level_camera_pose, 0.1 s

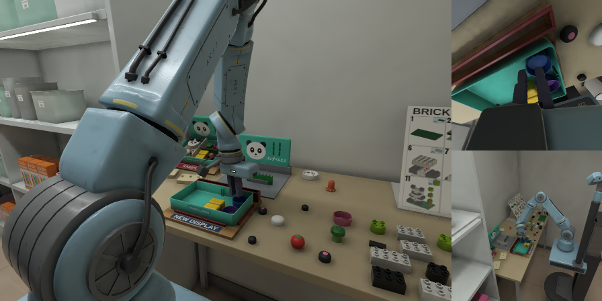R 15 314 622, 7 100 -6, 73 -9 -68, 13. Base. Camera 367, -1 30 95, 100 3 0
R504579406507600494573491432013 B500500500

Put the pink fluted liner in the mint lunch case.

R511574404507600494573491432013
